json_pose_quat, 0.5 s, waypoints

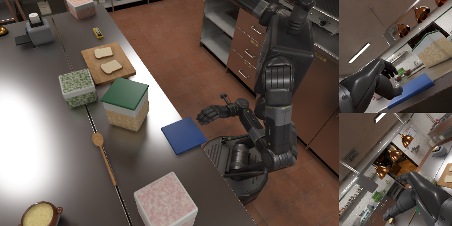R 375 105 620, 17 99 0, 99 -17 3, 96, tips 15 -12 123, 21 106 124, 4 106 125, -13 107 122, -28 104 102. L 263 264 64, 62 63 -47, -34 -33 -88, 37, tips 15 -21 124, 21 -73 125, 4 -73 125, -12 -73 122, -28 -75 109. Camera 191 996 956, 20 -62 -76, -95 -31 1
{"right": {"position": [0.375, 0.105, 0.620], "rotation": [0.449, -0.533, -0.464, -0.546], "gripper": 0.096, "thumb": [0.015, -0.012, 0.123], "index": [0.021, 0.106, 0.124], "middle": [0.004, 0.106, 0.125], "ring": [-0.013, 0.107, 0.122], "little": [-0.028, 0.104, 0.102]}, "left": {"position": [0.263, 0.264, 0.064], "rotation": [0.475, -0.794, 0.328, -0.193], "gripper": 0.037, "thumb": [0.015, -0.021, 0.124], "index": [0.021, -0.073, 0.125], "middle": [0.004, -0.073, 0.125], "ring": [-0.012, -0.073, 0.122], "little": [-0.028, -0.075, 0.109]}}

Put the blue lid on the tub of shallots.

{"right": {"rotation": [0.449, -0.534, -0.464, -0.546]}, "left": {"position": [0.249, 0.246, 0.014], "rotation": [0.570, -0.728, 0.299, -0.234], "middle": [0.004, -0.072, 0.124], "little": [-0.027, -0.075, 0.109]}}
